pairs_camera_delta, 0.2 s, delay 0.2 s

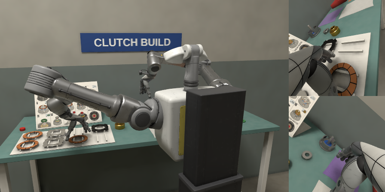R 4 -12 1462, 1 97 25, -37 -23 90, 104, tips 9 -10 133, 25 112 135, 7 113 135, -11 113 131. L -370 220 1243, 0 97 23, -52 19 -83, 104, tips 8 17 129, 26 -130 127, 6 -120 132, -14 -132 124. Base. Camera 564, 0 -97 -25

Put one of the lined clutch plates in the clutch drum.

R: position x=+0 y=+0 z=+0 rotation rx=+0.0 ry=+0.0 rz=+0.1 | L: position x=-1 y=+16 z=+4 thumb thumb_x=+0 thumb_y=+0 thumb_z=+1 index index_x=+0 index_y=-1 index_z=+0 middle middle_x=+0 middle_y=+0 middle_z=+0 ring ring_x=+0 ring_y=+0 ring_z=+0
